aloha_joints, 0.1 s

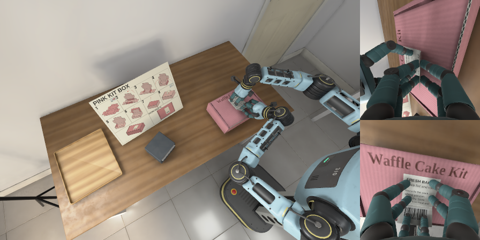R joints 83 18 -77 64 79 -96 135, 574 -99 100, 0 0 -100, 0 -100 0, 35, tips 19 -26 131, 19 25 131, -19 26 131, -19 -26 130. L joints 54 2 -67 100 13 -96 63, 509 -89 111, 69 -12 -71, -70 12 -70, 0, tips 19 6 130, 19 -6 130, -19 -6 130, -19 6 130. Torso joints 629. Base. Camera 424 482 898, 30 -28 -91, -66 -75 1
[0.943, 0.036, -1.177, 1.750, 0.218, -1.667, 1.097, 0.00, 0.019, 0.006, 0.130, 0.019, -0.006, 0.130, -0.019, -0.006, 0.130, -0.019, 0.006, 0.130, 1.451, 0.311, -1.347, 1.120, 1.385, -1.683, 2.355, 0.32, 0.019, -0.026, 0.131, 0.019, 0.025, 0.131, -0.019, 0.026, 0.131, -0.019, -0.026, 0.130, 0.629, 0.000, 0.000, 0.000]

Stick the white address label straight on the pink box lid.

[0.946, 0.035, -1.173, 1.756, 0.220, -1.672, 1.096, 0.00, 0.019, 0.003, 0.130, 0.019, -0.003, 0.130, -0.019, -0.003, 0.129, -0.019, 0.003, 0.129, 1.441, 0.313, -1.352, 1.121, 1.380, -1.674, 2.355, 0.32, 0.019, -0.026, 0.131, 0.019, 0.026, 0.131, -0.019, 0.026, 0.131, -0.019, -0.026, 0.132, 0.628, 0.000, 0.000, 0.000]
